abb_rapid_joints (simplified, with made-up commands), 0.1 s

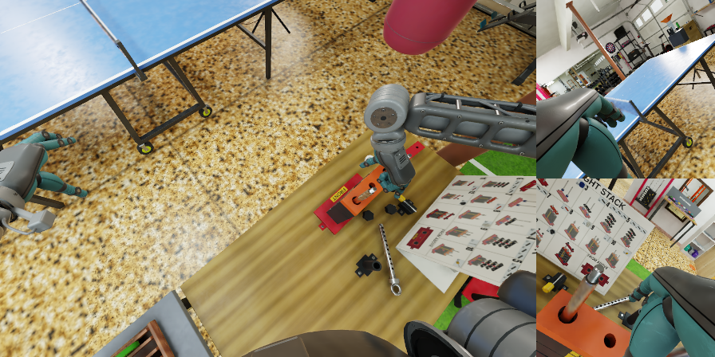R joints 115 70 -125 122 107 -109 -155, 328 -363 248, 0 2 -100, -91 -42 0, 71, tips 15 -12 123, 15 105 124, 6 43 78, -10 40 66. L joints -9 76 18 137 44 -61 48, 499 341 366, 39 -1 -92, -92 0 -39, 96, tips 15 12 123, 21 -106 124, 4 -106 125, -13 -107 122. Torso joints 373. Base. Head -15 68. Camera 215 -15 752, 36 -10 -93, -26 -97 0
T_ROB_R: MoveAbsJ [115.4,70.1,-125.4,121.6,107.1,-109.3,-155.5], v10, fine, tool0;
T_ROB_R: g_MoveTo 71.2;
T_ROB_R: Set_thumb [14.8,-11.8,122.7];
T_ROB_R: Set_index [15.3,105.4,123.8];
T_ROB_R: Set_middle [6.3,43.3,77.5];
T_ROB_R: Set_ring [-10.0,40.4,66.1];
T_ROB_L: MoveAbsJ [-9.4,75.8,17.9,136.7,44.5,-61.4,48.0], v10, fine, tool0;
T_ROB_L: g_MoveTo 96.0;
T_ROB_L: Set_thumb [15.1,12.0,123.1];
T_ROB_L: Set_index [21.1,-105.7,124.2];
T_ROB_L: Set_middle [4.0,-106.2,125.3];
T_ROB_L: Set_ring [-12.5,-106.9,121.5];
Set_torso [373.3];
Set_base [0.0,0.0,0.0];
Set_head [-15.1,68.1];

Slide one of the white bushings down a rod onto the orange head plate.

T_ROB_R: MoveAbsJ [115.5,70.1,-125.4,121.6,107.3,-109.4,-155.3], v10, fine, tool0;
T_ROB_R: g_MoveTo 69.1;
T_ROB_R: Set_thumb [14.8,-7.1,124.2];
T_ROB_R: Set_index [15.3,103.1,124.9];
T_ROB_R: Set_middle [6.2,43.4,75.1];
T_ROB_R: Set_ring [-10.0,40.4,66.2];
